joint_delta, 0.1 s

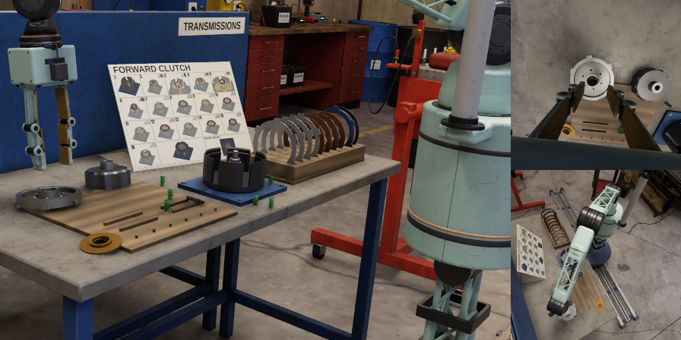R joints -42 63 65 5 58 39, 725 664 101, -13 -2 -99, 0 -100 2, 59. Torso joints 241. Camera -522 1673 535, 55 -79 -27, -81 -59 8

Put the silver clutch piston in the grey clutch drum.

R498516494507477497500
